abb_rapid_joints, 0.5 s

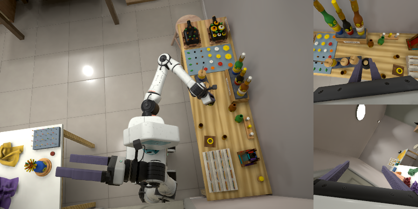R joints 156 -3 -15 31 10 69 -120, -105 -147 1023, -97 8 24, -20 36 -91, 128. L joints 104 74 -83 128 -99 96 70, 436 337 250, 43 14 -89, 31 -95 0, 25. Torso joints 310. Base. Camera 224 -209 1694, -10 33 -94, 99 0 -10
T_ROB_R: MoveAbsJ [156.0,-3.3,-14.7,31.0,9.9,69.1,-120.5], vmax, fine, tool0;
T_ROB_R: g_MoveTo 128.0;
T_ROB_L: MoveAbsJ [104.5,74.0,-82.8,128.4,-99.2,95.5,70.2], vmax, fine, tool0;
T_ROB_L: g_MoveTo 24.5;
Set_torso [310.5];
Set_base [0.0,0.0,0.0];

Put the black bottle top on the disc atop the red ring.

T_ROB_R: MoveAbsJ [156.1,-3.3,-14.7,30.9,9.9,69.1,-120.5], vmax, fine, tool0;
T_ROB_L: MoveAbsJ [110.2,80.7,-75.8,116.6,-94.9,104.4,53.8], vmax, fine, tool0;
T_ROB_L: g_MoveTo 0.0;
Set_base [-0.1,0.0,0.0];
